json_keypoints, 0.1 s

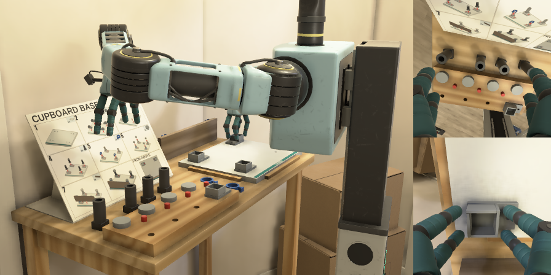R 422 -568 17, 1 1 -100, 17 99 1, 49, tips 19 -32 131, 19 34 131, -19 33 131, -19 -32 131. L 514 122 207, 0 0 -100, 0 -100 0, 112, tips 19 66 131, 19 -66 131, -19 -66 131, -19 66 131. Base. Camera -163 1160 512, 37 -89 -27, -92 -38 0
{"right": {"points": [421.5, -569.3, 136.9, 416.7, -602.1, 16.5, 428.2, -533.7, 17.3], "thumb": [18.7, -32.0, 130.6], "index": [18.6, 33.6, 130.8], "middle": [-18.6, 32.9, 131.0], "ring": [-18.6, -32.1, 131.0]}, "left": {"points": [513.9, 121.6, 327.5, 513.6, 56.0, 207.4, 513.7, 187.7, 207.6], "thumb": [18.6, 66.1, 131.0], "index": [18.6, -66.1, 131.0], "middle": [-18.6, -66.1, 131.0], "ring": [-18.6, 66.1, 131.0]}, "base": [0.0, 0.0, 0.000]}

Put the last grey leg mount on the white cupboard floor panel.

{"right": {"points": [418.9, -554.9, 172.8, 417.3, -589.3, 52.3, 421.8, -517.3, 53.3], "thumb": [18.7, -33.9, 130.6], "index": [18.6, 34.4, 130.7], "middle": [-18.6, 33.9, 131.0], "ring": [-18.6, -34.7, 131.0]}, "left": {"points": [513.7, 121.8, 327.6, 513.6, 56.1, 207.5, 513.6, 187.8, 207.6]}, "base": [-0.1, 0.1, 0.000]}
